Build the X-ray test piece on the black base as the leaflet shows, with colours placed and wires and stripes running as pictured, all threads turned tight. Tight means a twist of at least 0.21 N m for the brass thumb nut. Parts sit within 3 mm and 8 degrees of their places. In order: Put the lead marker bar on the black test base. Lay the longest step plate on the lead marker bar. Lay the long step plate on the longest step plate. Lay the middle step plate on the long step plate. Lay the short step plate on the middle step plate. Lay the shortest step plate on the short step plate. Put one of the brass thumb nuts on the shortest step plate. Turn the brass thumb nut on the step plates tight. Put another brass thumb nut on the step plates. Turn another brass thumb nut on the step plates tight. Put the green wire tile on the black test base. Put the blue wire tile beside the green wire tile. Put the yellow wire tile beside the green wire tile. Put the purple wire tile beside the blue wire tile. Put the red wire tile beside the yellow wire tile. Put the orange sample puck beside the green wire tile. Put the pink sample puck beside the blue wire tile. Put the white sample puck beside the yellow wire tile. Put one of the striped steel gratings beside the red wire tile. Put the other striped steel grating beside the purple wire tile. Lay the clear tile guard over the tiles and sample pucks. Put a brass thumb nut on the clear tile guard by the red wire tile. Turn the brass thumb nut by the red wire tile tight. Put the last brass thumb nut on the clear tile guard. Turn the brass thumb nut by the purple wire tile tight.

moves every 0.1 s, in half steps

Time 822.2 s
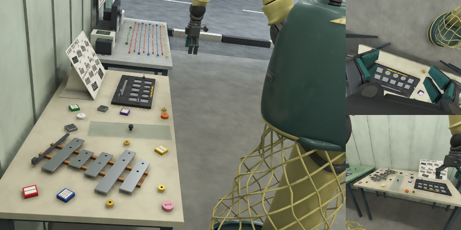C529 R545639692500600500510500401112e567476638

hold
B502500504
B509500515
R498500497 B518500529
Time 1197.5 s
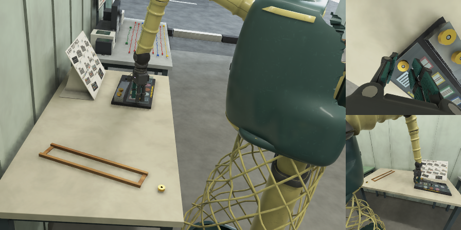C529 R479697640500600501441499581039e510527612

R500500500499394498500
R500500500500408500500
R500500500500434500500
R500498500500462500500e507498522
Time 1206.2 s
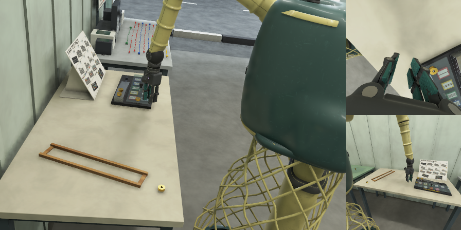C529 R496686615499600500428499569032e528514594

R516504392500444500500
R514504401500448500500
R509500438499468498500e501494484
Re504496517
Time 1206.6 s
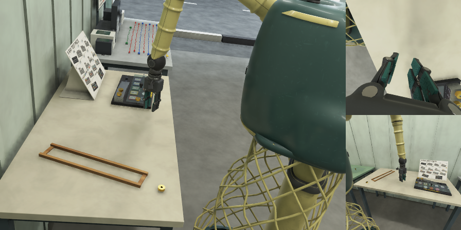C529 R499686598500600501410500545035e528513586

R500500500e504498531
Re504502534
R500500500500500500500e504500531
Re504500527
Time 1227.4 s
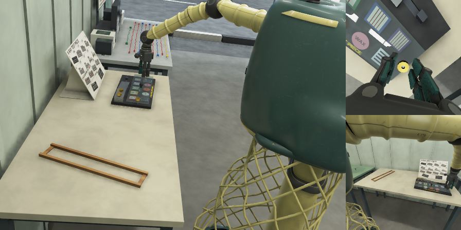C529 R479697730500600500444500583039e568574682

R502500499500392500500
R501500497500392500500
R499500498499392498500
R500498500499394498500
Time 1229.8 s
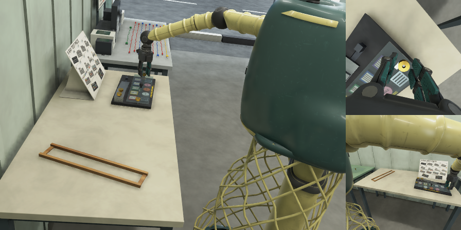C529 R479697730500600500584499555039e580588688

R499498498500436500500
R499498498500462500500e506508501
R499498498500484500500
R502500499
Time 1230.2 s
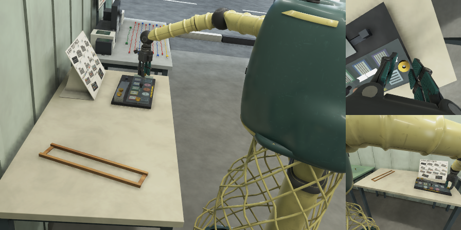C529 R479697730500600500568499574039e580589688

R502500499500500500500
hold
hold
R502498499
R503498501500506500476
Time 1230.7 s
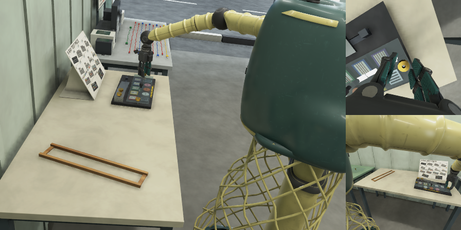C529 R479697730500600500568499573039e580589689

R501498502500518500500
R499498498500534500500
R502498499500546500500
R502498499500556500500
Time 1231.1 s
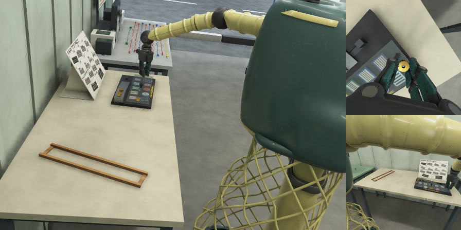C529 R479697730500600500585500552023e580588689

R502498499502566499492
R502498499503570501500
R502498499501570502500
R502498499500572500500
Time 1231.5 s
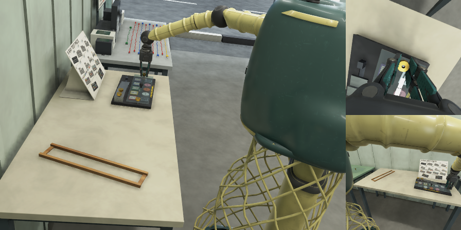C529 R479697730500600500600500503023e579586688

R502498499500572500500
R502498499502572499500
R502498499502570499500
R502498499500570500500
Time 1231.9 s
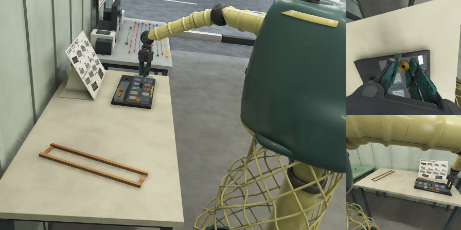C529 R479697730500600500590500457023e577583687

R502498499500572500500
R502498499502572499500
R502498499502570499500
R502498499500570500500
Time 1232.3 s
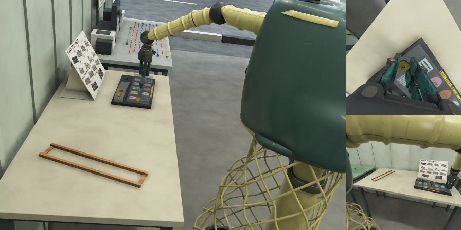C529 R479697730500600500550500413023e575581687

R502498499500572500500
R502498499502572499500
R502498499502570499500
R502498499502570499500
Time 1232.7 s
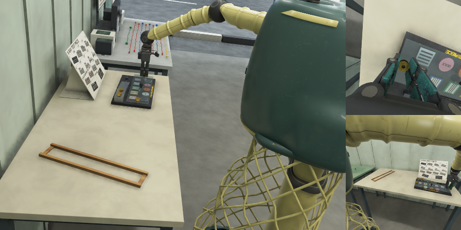C529 R479697730500600500499500400023e573579685

R502498499502572499500
R502498499502572499500
R502498499502570499500
R502498499502570499500
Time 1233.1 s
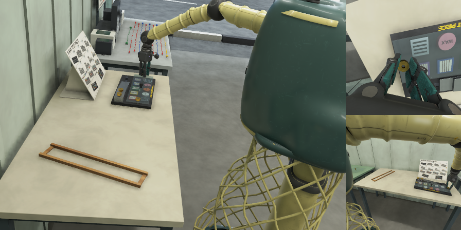C529 R479697730500600500453500411023e571577684

R502496499502572499500
R502496499500572500500
R501496497500570500500
R501496497502570499500
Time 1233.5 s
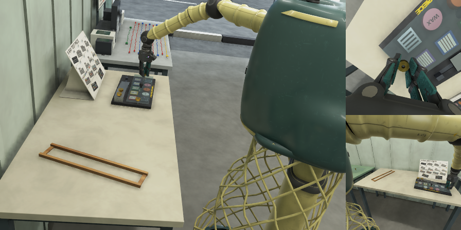C529 R479697730500600500412500453023e569574682

R501496497502570499500
R501496497502570499500
R502496499500572500500
R501496497500572500500
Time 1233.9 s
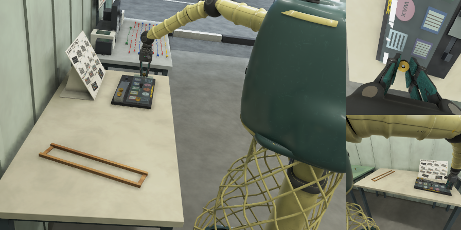C529 R479697730500600500400500506023e566572680

R499496498502570499500
R499496498502570499500
R499496498500572500500
R499496498500572500500
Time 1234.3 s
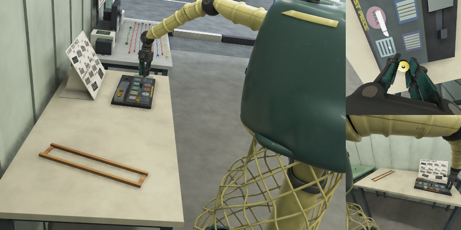C529 R479697730500600500417500556023e562570678

R500496500502570499500
R499496498502570499500
R499496498501570502500
R499496498501572502500
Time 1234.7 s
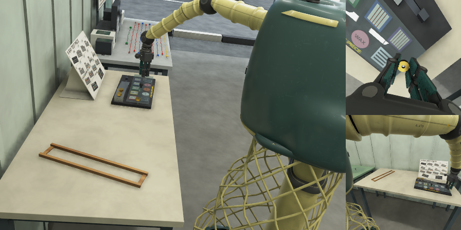C529 R479697730500600500457500590023e559568675

R499496498502572499500
R499496498502566499500
R499496498503558501500
R499496498503540501500
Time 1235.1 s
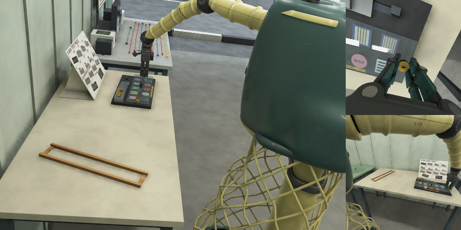C529 R479697730500600500502500600023e555567672

hold
hold
R500496500500500500516
R500496500500490500500
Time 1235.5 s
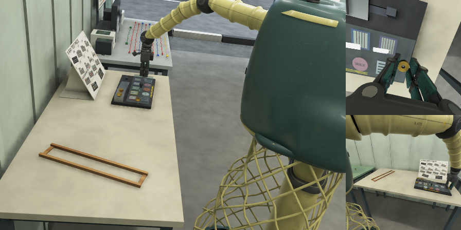C529 R479697730500600500505500600033e554567671

R499496498500472500500
R501500497500442500500
R502500499500412500500e524506520
R502500499500396500500
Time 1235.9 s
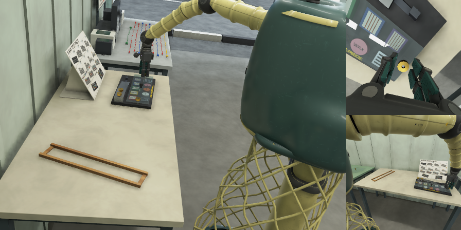C529 R479697730500600500456500590039e557567673

R502500499500392500500
R501500497500392500500
R501500497499392498500e521514517
R502498499499392498500
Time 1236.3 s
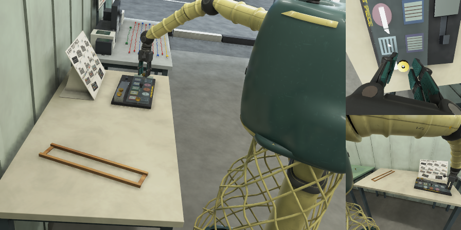C529 R479697730501600500404501530039e562569677

R500498500500392500500
R500498500500392500500e524512517
R501500497500390500500
R499500498500390500500
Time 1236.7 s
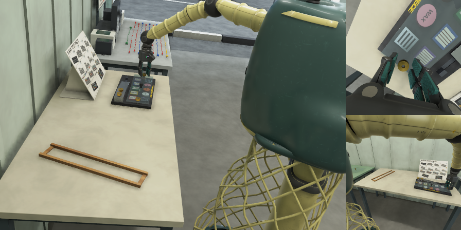C529 R479697730500600501413500450039e566572681

R500500500499392498500
R499498498499392498500
R501498497500392500500
R502498499500392500500
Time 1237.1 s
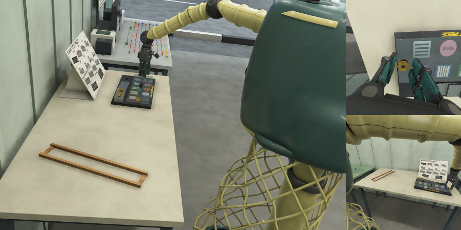C529 R479697730500600501477501403039e569574683

R502500499500392500500
R499500498499392498500
R499500498499394498500
R499498498500396500500
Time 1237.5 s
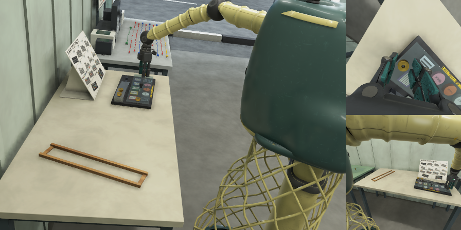C529 R479697730501600500554500416039e571577684

R502498499500398500500
R502498499500398500500e522524514
R499500498500396500500
R500500500499396498500
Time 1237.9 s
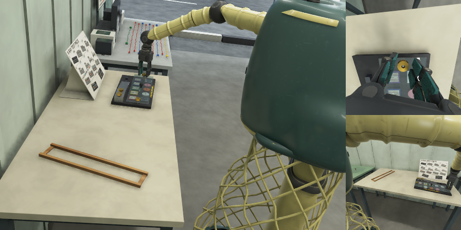C529 R479697730500600501598500478039e575580686

R499500498499396498500
R501498497500396500500e513512508
R501496497498396501500
R502498499498406501500
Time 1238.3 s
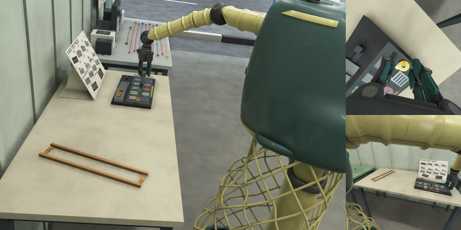C529 R479697730500600500585500552039e576582687

R500500500500430500500
R499502498500458500500
R499500498500480500500
R502498499
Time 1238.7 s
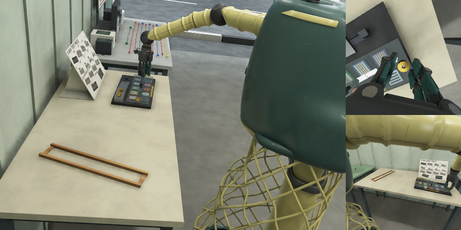C529 R479697730500600500568500574039e577583687

hold
hold
R499500498500504500476
R502498499500516500500
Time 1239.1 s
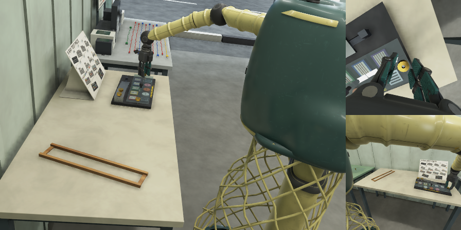C529 R479697730500600500569500572031e577583687

R502496499500532500500
R502496499500546500500
R502496499502556499500
R502496499502564499500
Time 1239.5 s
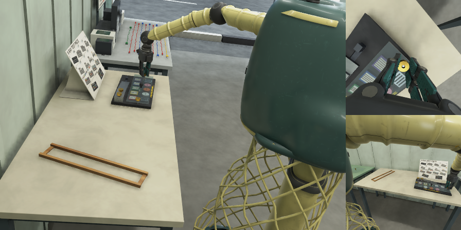C529 R479697730500600500590500543023e576582687

R500496500500568500500
R502496499500568500500
R502496499500568500500
R502496499503570501500
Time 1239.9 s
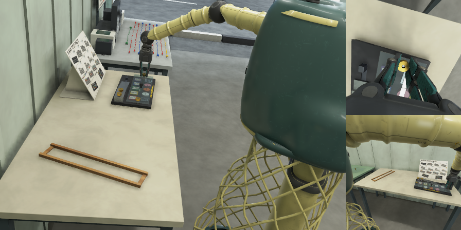C529 R479697730500600500600500493023e574580686

R502496499503570501500
R502496499500570500500
R502496499500570500500
R502496499500568500500
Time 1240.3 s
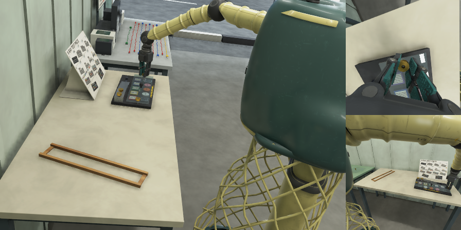C529 R479697730500600500583500444023e572577685

R502496499502568499500
R502496499502570499500
R502496499500570500500
R502496499500570500500
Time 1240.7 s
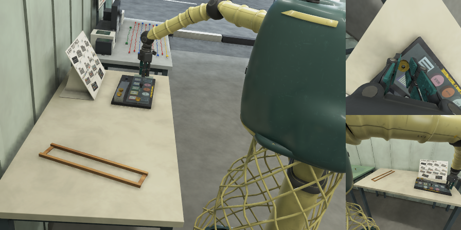C529 R479697730500600500544500410023e570575683

R502496499502570499500
R502496499502568499500
R502496499502568499500
R502496499502570499500
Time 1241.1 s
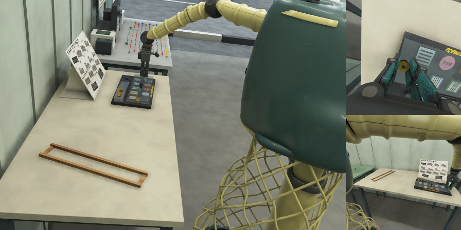C529 R479697730500600500494500400023e567573681

R502496499502570499500
R502494499502568499500
R500494500502568499500
R500494500503570501500
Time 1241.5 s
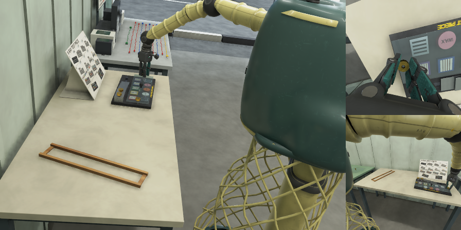C529 R479697730500600500445500416023e564571679

R500494500503570501500
R500494500500568500500
R500494500500568500500
R500494500500570500500
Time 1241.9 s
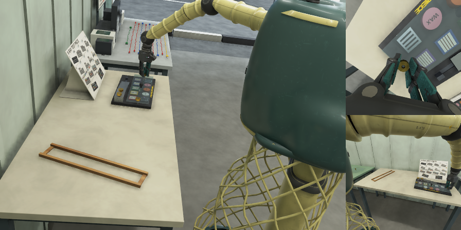C529 R479697730500600500411500455023e561569677

R499494498501570502500
R499494498503568501500
R499494498502568499500
R500494500500568500500
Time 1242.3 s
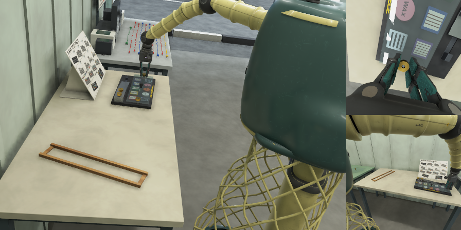C529 R479697730500600500400500505023e558567674

R500494500501568502500
R500494500503568501500
R499494498503568501500
R499494498500568500500
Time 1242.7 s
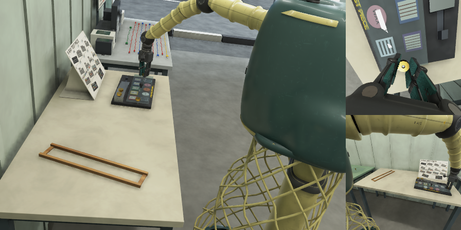C529 R479697730500600500413500548023e554566671

R499494498500570500500
R500494500503570501500
R500494500503568501500
R500494500501568502500
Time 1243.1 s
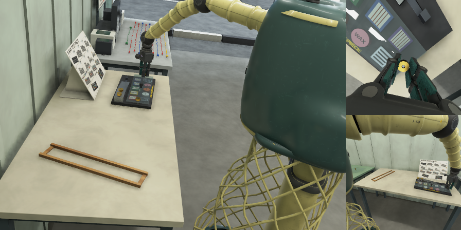C529 R479697730500600500454500589023e550566667

R499494498501568502500
R499494498503568501500
R499492498503568501500
R499492498501566502500
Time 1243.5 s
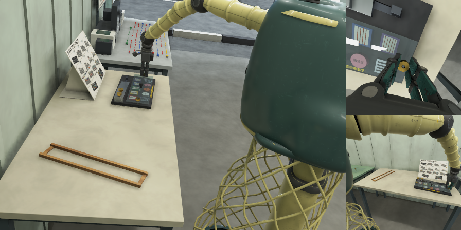C529 R479698730500600500504500600023e547565663

R500492500501558502500
R500492500500536500500
hold
hold
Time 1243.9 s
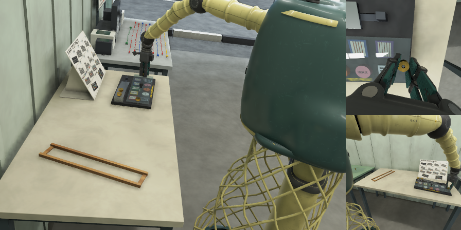C529 R479698730500600500526500597023e545566661

R500492500503498501516
R500492500503486501500
R499494498500468500500
R503502498499438498500
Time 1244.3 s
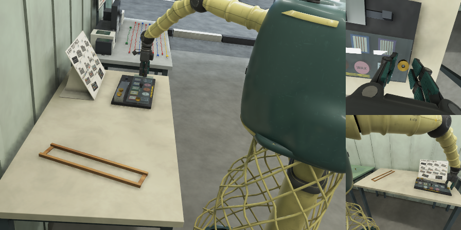C529 R479696730500600501515499599039e546565662

R502504499499412498500
R500502500499400498500
R501500497500398500500e524500525
R501498497500398500500
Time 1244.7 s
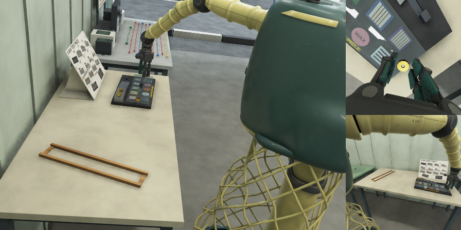C529 R479697730500600501439499579039e550565666

R501496497500398500500
R500498500499398498500e530506526
R500500500499398498500
R502500499500398500500
